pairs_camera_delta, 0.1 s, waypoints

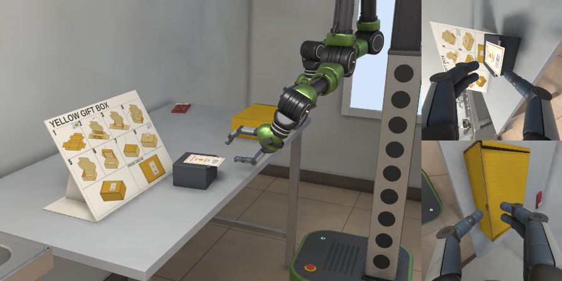R 315 -148 2045, -56 66 50, -70 -70 13, 29, tips 0 -24 146, 12 23 147, -12 23 147. L 74 28 1553, -87 30 40, 39 91 17, 43, tips 0 30 145, 12 -30 147, -12 -30 146. Base. Camera 632, 0 -95 -31

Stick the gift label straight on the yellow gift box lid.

R: position x=-1 y=-1 z=+0 rotation rx=+0.2 ry=+0.4 rz=+0.3 grip=-1 thumb thumb_x=+0 thumb_y=+0 thumb_z=+0 index index_x=+0 index_y=+0 index_z=+0 middle middle_x=+0 middle_y=+0 middle_z=+0 | L: position x=-8 y=+32 z=+9 rotation rx=+4.0 ry=-4.5 rz=+12.1 grip=-8 thumb thumb_x=+0 thumb_y=-5 thumb_z=+0 index index_x=+0 index_y=+5 index_z=+0 middle middle_x=+0 middle_y=+4 middle_z=+0 | base forward=+0 left=+0 turn_left=+0.0
